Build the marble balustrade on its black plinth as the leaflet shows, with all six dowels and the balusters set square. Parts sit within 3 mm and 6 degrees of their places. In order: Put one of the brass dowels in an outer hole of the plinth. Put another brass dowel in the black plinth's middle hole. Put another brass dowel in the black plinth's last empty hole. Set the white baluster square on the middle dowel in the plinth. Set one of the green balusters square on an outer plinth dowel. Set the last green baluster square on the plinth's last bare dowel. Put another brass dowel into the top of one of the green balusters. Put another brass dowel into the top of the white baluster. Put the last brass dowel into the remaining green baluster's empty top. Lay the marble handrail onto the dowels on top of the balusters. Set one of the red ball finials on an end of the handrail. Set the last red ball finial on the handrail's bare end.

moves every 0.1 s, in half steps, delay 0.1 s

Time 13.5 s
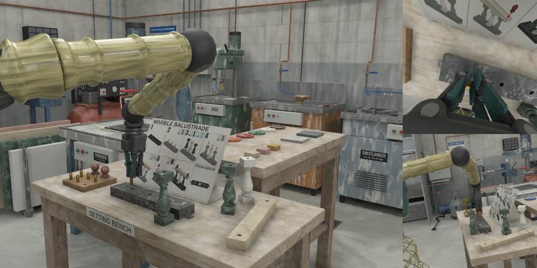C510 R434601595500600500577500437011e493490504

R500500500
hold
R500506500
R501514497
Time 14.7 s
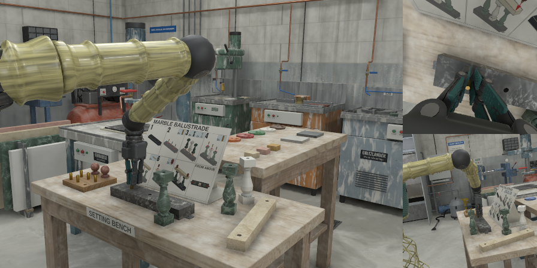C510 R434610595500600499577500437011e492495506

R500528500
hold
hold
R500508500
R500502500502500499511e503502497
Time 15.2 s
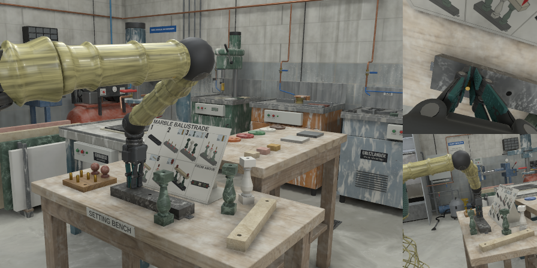C510 R434611595500600499577500437011e492496506

Re503502497
hold
R500498500
R499494498
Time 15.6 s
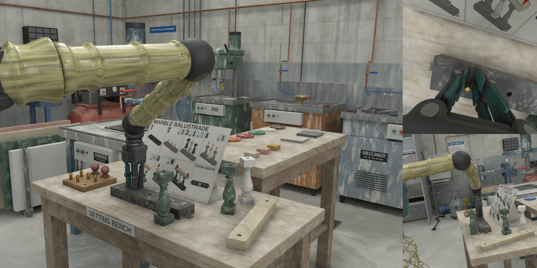C510 R434612595500600500577500437022e492496506

R500472500
R495448502e503472492
R476430511e495470502
R455426522500500500503e479462518
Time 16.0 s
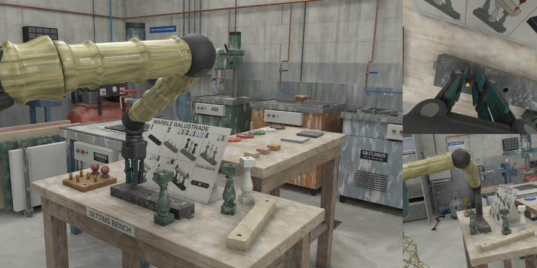C510 R434604595500600500577500437022e492491505

R432434534e463466536
R417448541e452480550
R409464542e443488558
R408476543e439494560
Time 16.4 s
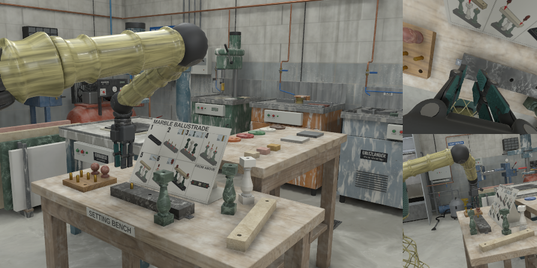C510 R418591603500600500577500437025e483485515

R404484545e436500559
R402492546500500500500e429506562
R405502547e429512558
R405508547e425516557
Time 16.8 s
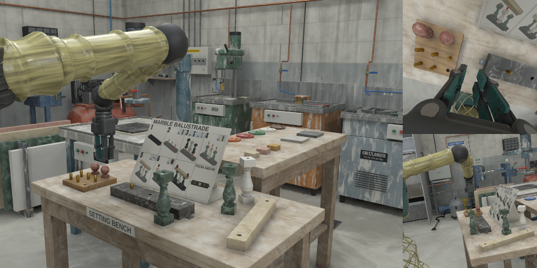C510 R395588614500600500577500436025e467487528

R406520544e425522553
R411530541e426534550
R433544532
R458550519
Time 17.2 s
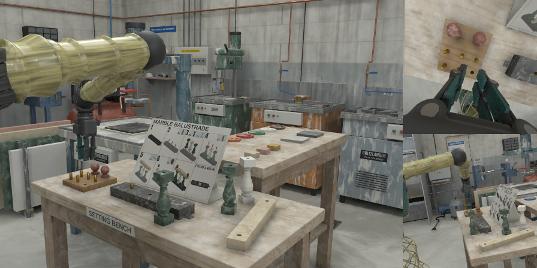C510 R376595622500600499577499436025e452493539

R480540509
R495524502
R500510500
hold
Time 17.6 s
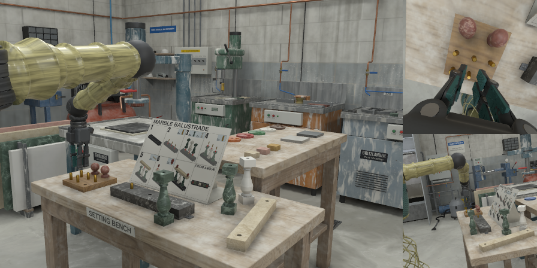C510 R373601623500600500577500436025e448496541

R502500499
hold
hold
hold
R499516498e499516503
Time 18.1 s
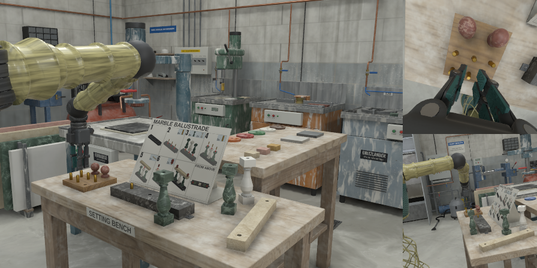C510 R374601623500600500577500437025e448496541

R501534497e501528502
R501542497
R500540500
R497532499
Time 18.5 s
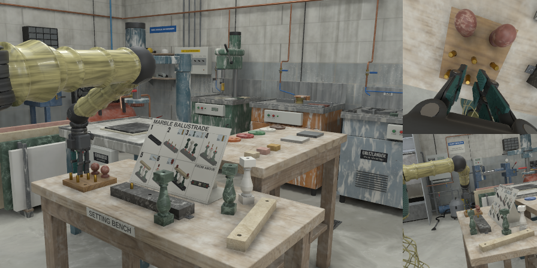C510 R374610623500600500577500437025e448502541

R499522498
R502512499
R500506500500500500475
R500504500
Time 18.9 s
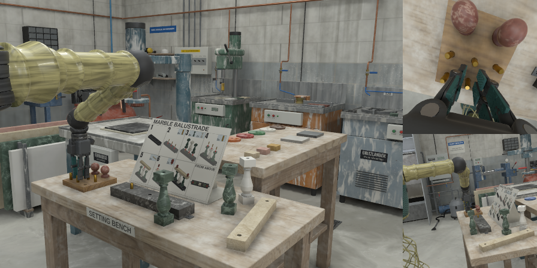C510 R374612623500600500577500437023e447503542

hold
hold
hold
hold
R500476500e504488498
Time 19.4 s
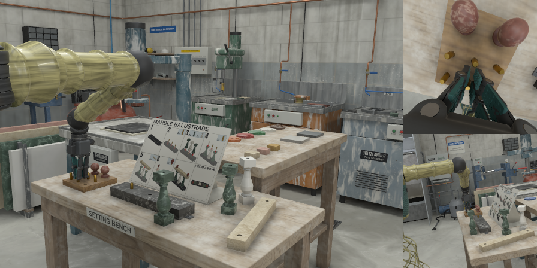C510 R374613623500600500577500437011e447504542

R504448498e516474491
R523428488e533456481
R545424473e552446468
R567434464e566448457
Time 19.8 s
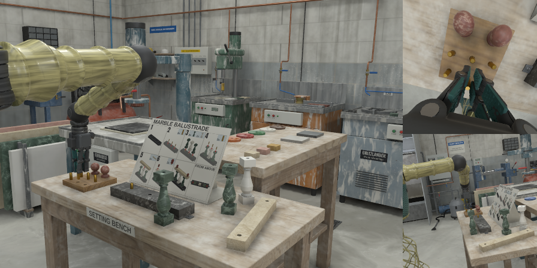C510 R377601621500600501577500437011e454495537

R581450455e574458450
R587464450e576464444
R591472449e576472440
R593480448e575478436
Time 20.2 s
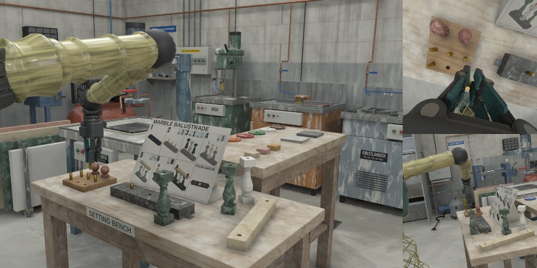C510 R395591611500600501577500436011e471486525

R595486447e570482436
R595492447e569484433
R593494448e564488432
R593498448e562492429
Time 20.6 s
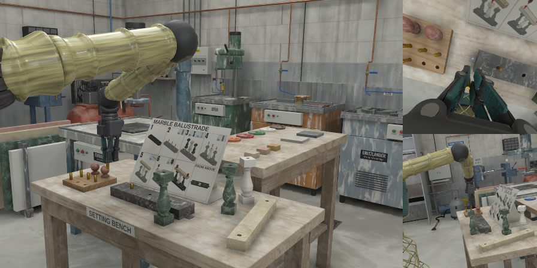C510 R415588600500600500577500437011e486483510

R593504448e560496428
R593508448e557500427
R591512449e552504429
R589524450e545508434
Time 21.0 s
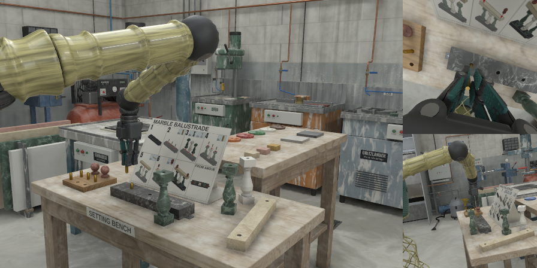C510 R436589589500600500577500437011e498483494

R585534454e541514438
R565544465e528522459
R541550475e518528477
R519540489e508520492
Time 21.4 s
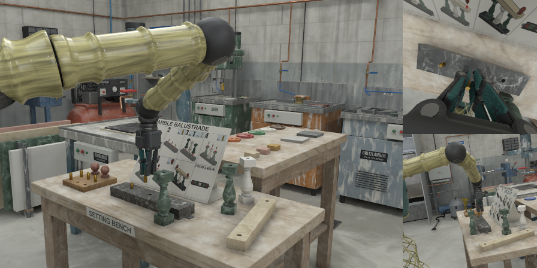C510 R453599579500600500577500437011e505488485

R505524498
hold
hold
hold
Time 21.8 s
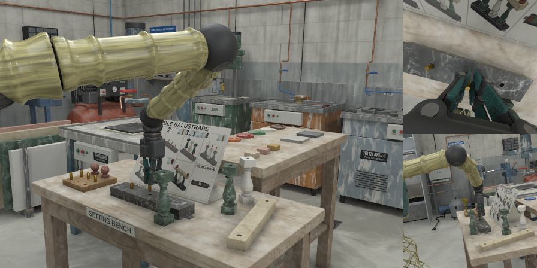C510 R454602579500600500577500437011e505489485

R498500501
hold
hold
R500508500
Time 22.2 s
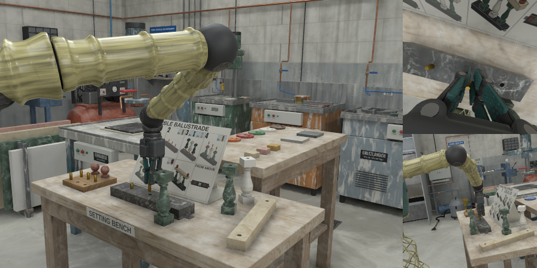C510 R454602579500600500577500437011e505489485

R500516500
R500520500
R500520500
R497524499e500516504
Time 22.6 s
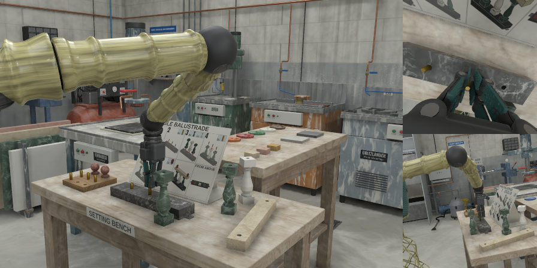C510 R454607579500600500577500437011e505491486

R497530499e499522507
R500538500e499522507
R500540500e499522507
R499530498
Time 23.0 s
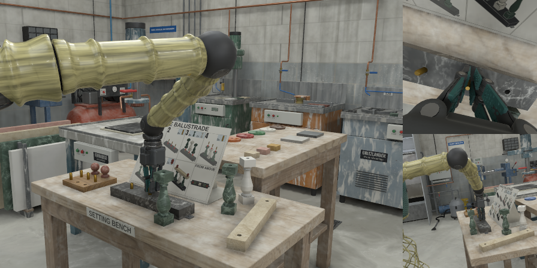C510 R454611579500600499577500437011e505494487

hold
hold
R499508498
R499502498500500500511
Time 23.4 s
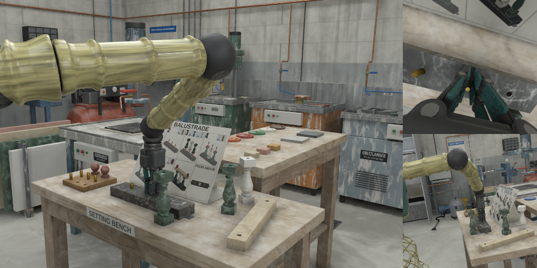C510 R454612579500600500577500437011e505494487

hold
hold
R498500501
R498496501
R498474501
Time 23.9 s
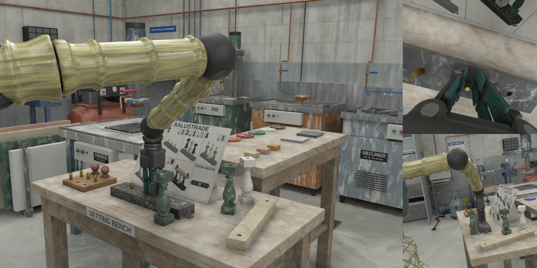C510 R454612579500600500577500437022e505494487

R495448502e502474490
R477430512e496468500
R457426526500500500503e484464518
R435436540e471466539
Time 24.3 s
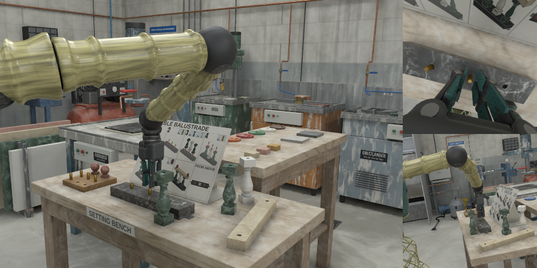C510 R451600581500600500577500437022e503487488

R419450549e460476557
R412464552e453484567
R410474553e449490568
R407480552e444494571
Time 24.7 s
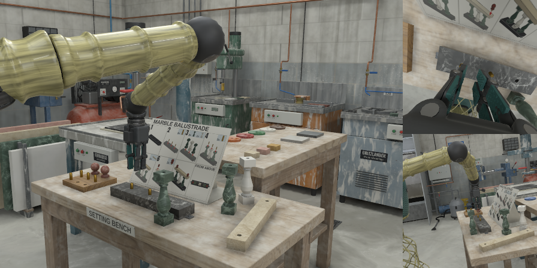C510 R431589592500600500577500436025e493483502

R408484554e441500570
R406488555e439502569
R408492554e436508568
R406494555e432508565
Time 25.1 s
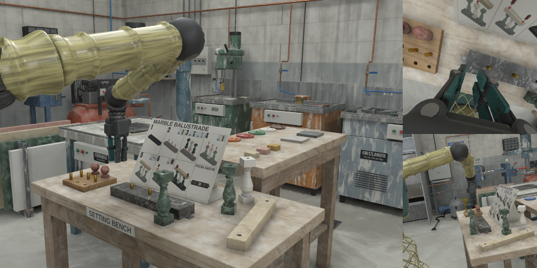C510 R413587603500600499577500436025e480483517

R406496555e428510565
R406500555e426512561
R406504555e422518561
R408510554e420522557
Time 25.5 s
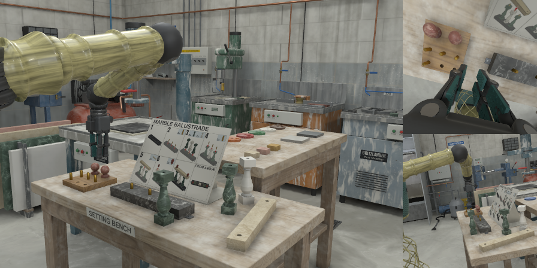C510 R392587615500600499577500436025e463486531

R410514553e419524553
R412524552e417530550
R414534549e414540549
R434546538e434540534
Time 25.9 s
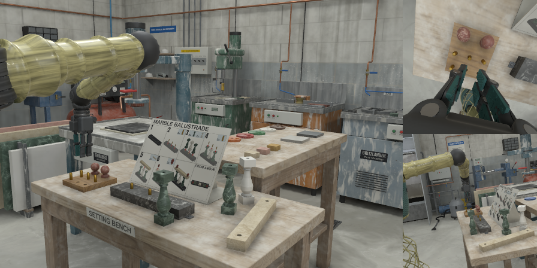C510 R372591626500600499577500437025e444493542

R459552525e455540522
R481542513e475534513
R497526503
R500512500
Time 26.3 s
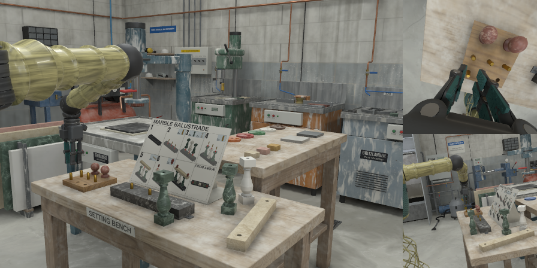C510 R364600631500600499577500436025e438500545

hold
hold
hold
hold
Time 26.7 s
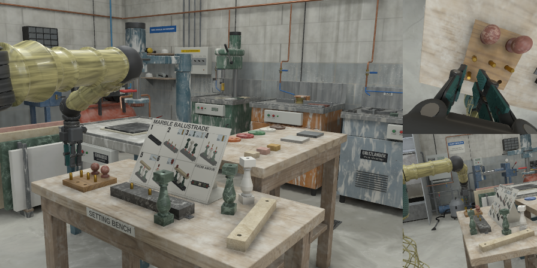C510 R364601631500600500577500437025e438500545

hold
R502526499
R501550497
R499554498
R500542500e496528502
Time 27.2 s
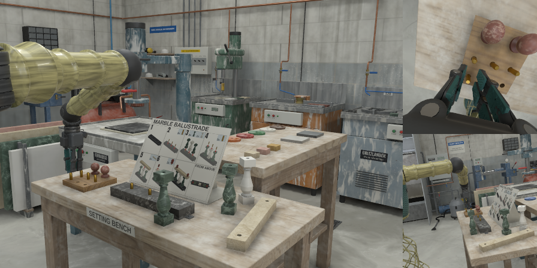C510 R364609631500600500577500437025e436504546

R502524499e500520500
R502510499500500500475e500510500
Re503504501
R497502499
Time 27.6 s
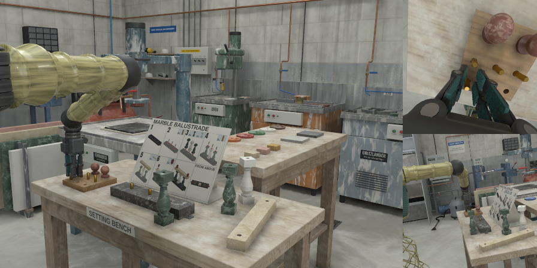C510 R364613631500600500577500437011e436507546

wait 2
R500500500
hold
R500496500
R502474499
R505446498500502500500
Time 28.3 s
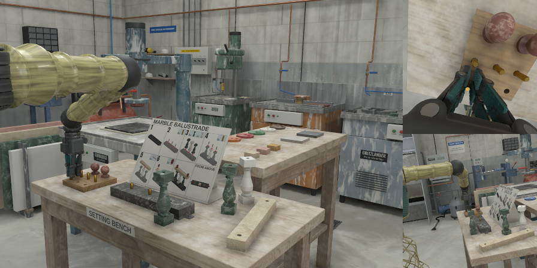C510 R364612631500600500577500437011e437506546

R526428484500508500500e538450483
R547426468500512500500e559446474
R568438457500512500500e575448462
R580452449498512501500e581454455
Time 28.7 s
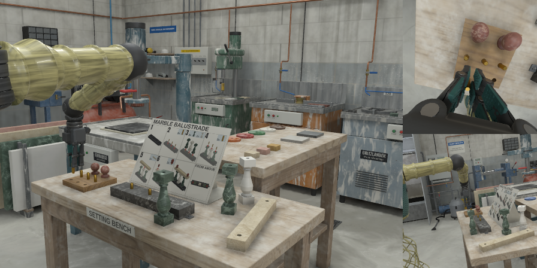C510 R371597626500600501573501432011e448494540

R587466444498514501500e586456447
R590474442498514501500e584462443
R591480440497514499500e583472439
R593484439497514499500e576476440
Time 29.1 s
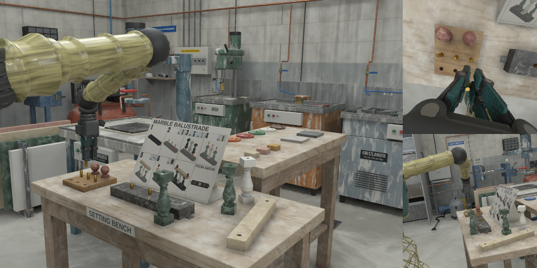C510 R390590614500600501566501425011e466486528

R593488439497514499500e573476437
R594490441498514501500e571478434
R592492442498514501500e570482430
R592496442498514501500e568486426
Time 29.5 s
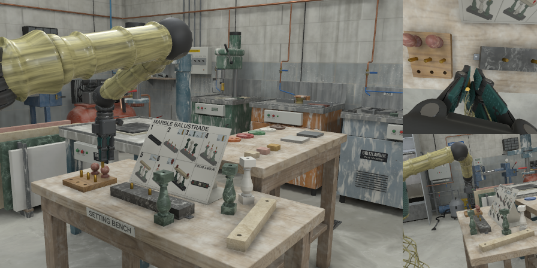C510 R413587600500600500557501418011e483481513

R592496442499514498500e562486427
R592496442499512498500e560488423
R591500440497512499500e557492422
R591502440498514501500e553496422
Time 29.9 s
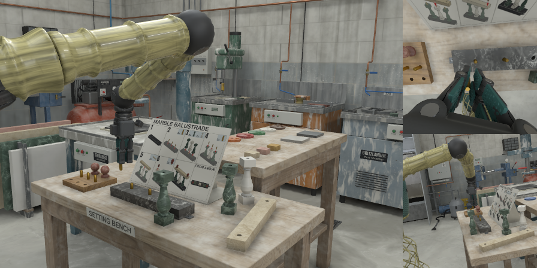C510 R434587587500600500548500412011e496478497

R592504442500514500500e550496419
R592508442500514500500e544498421
R588512441499514498500e543504420
R589516443499514498500e539510424
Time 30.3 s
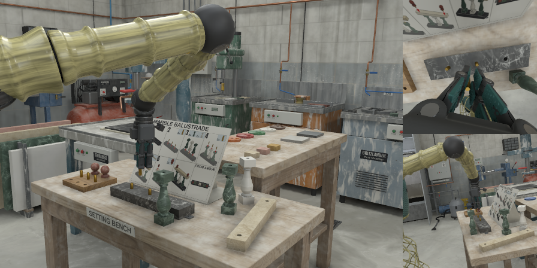C510 R452588576500600501540501408011e507478478

R587524444498512501500e535514426
R584534448498512501500e531520432
R565544458499512498500
R542550472499510498500
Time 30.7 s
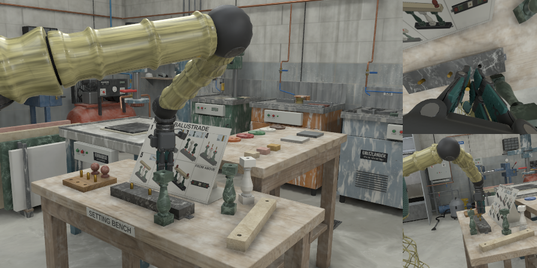C510 R472596563499600500530500405011e513482464

R519542487499506498500
R505524496
R500510500
hold
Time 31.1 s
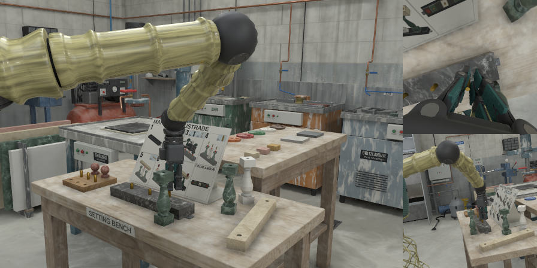C510 R475602561500600500527500404011e514485464

hold
hold
R500506500e503510497
R500514500
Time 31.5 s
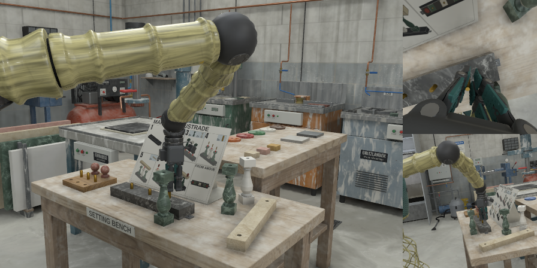C510 R475603561500600500527500404011e514486464

R500520500
R500520500
R500524500
R500528500
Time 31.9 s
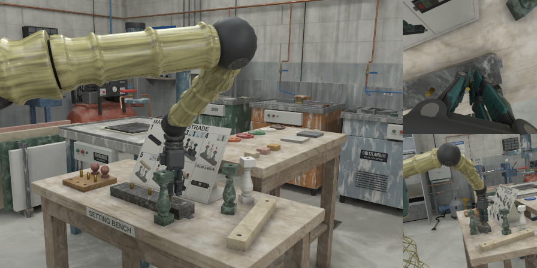C510 R475607562500600500527500404011e514488465

R498536501
R497538499e500524509
R497530499
hold
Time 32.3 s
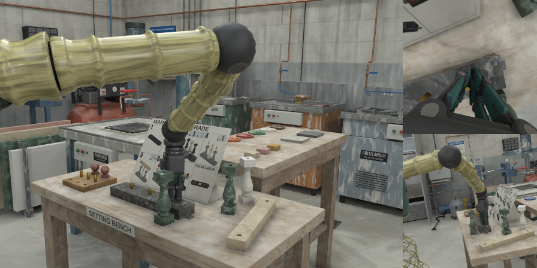C510 R475612562500600500527500404011e514491467

hold
R500506500
R499502498500500500511
hold
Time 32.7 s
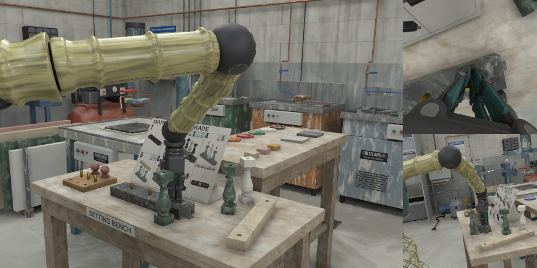C510 R475612561499600500527500404014e514491466

R498500501
R498500501
R498496501
R500474500
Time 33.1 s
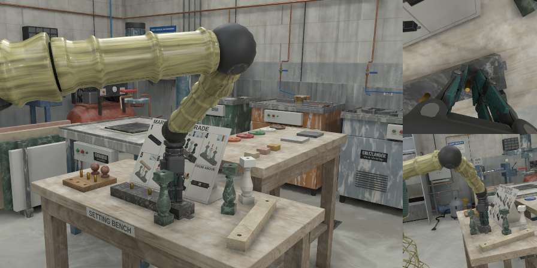C510 R475612562500600500527500404022e514490466

R503448501e503478483
R516426506e503468477
R532416512500500500540e503464472
R549416518500500500540e501466473
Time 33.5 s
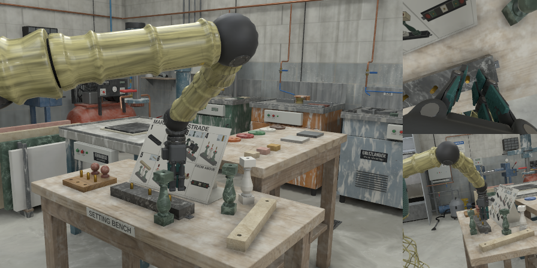C510 R478597563500600500527500404026e514484462

R560420522500500500540e501472478
R570426524500500500521e501480482
R577432525
R582440527
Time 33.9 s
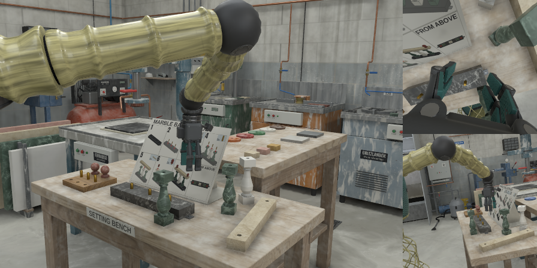C510 R494581568500600500527500404069e514478457

R584448531e497492503
R588456531e497498508
R592464529e497502512
R594470530e495504519
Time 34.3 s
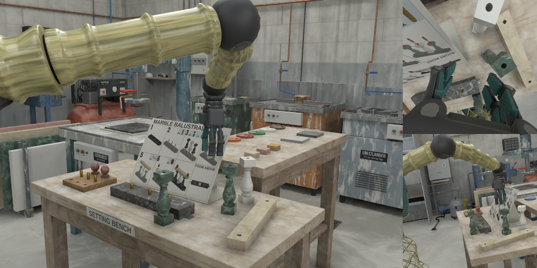C510 R513570574499600500527500404069e514478458

R597478531e494510527
R598488533e494520536
R593504531
R572524525
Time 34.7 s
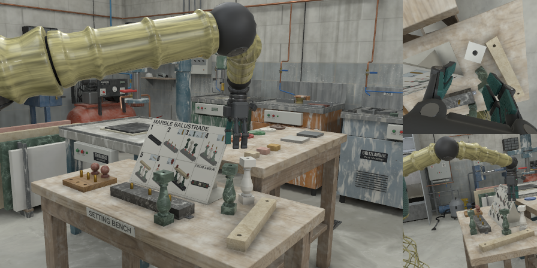C510 R536568582499600500527500404069e512481466

R547538517
R520536506
R505524502
R498510501
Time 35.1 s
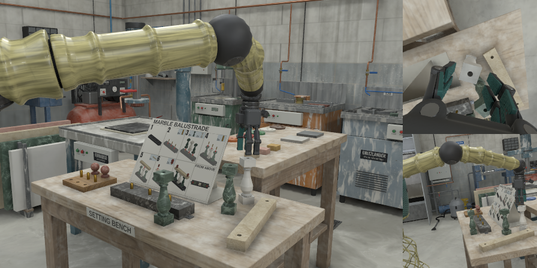C510 R541575583499600500527500404069e511486470

hold
hold
hold
R499524498e503516501
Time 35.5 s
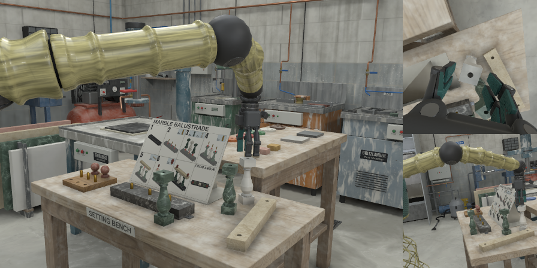C510 R541575583500600500527500404069e511486470

R499546498e503528503
R499552498
R498540501
R497522499
